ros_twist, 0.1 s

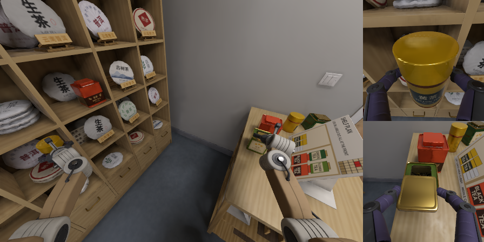R 565 -464 1012, 70 -42 -58, -52 -85 0, 64, tips 0 -50 146, 0 31 146. L 493 641 1004, 45 82 -34, 87 -48 0, 75, tips 0 51 146, 0 -41 146. Base. Head 0 38. Camera 103 1 1496, 79 0 -62, 0 -100 0

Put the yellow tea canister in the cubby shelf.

right_twist: {linear: {x: 0.021, y: -0.012, z: -0.001}, angular: {x: 0.00, y: 0.00, z: 0.00}}
right_gripper: {position: 0.050}
right_thumb: {thumb_x: 0.000, thumb_y: 0.000, thumb_z: 0.000}
right_index: {index_x: 0.000, index_y: 0.000, index_z: 0.000}
left_twist: {linear: {x: 0.000, y: 0.000, z: 0.000}, angular: {x: 0.00, y: 0.00, z: 0.00}}
left_gripper: {position: 0.061}
left_thumb: {thumb_x: 0.000, thumb_y: 0.000, thumb_z: 0.000}
left_index: {index_x: 0.000, index_y: 0.000, index_z: 0.000}
cmd_vel: {linear: {x: 0.000, y: 0.000}, angular: {z: 0.00}}
head: {pan: 0.00, tilt: 0.00}
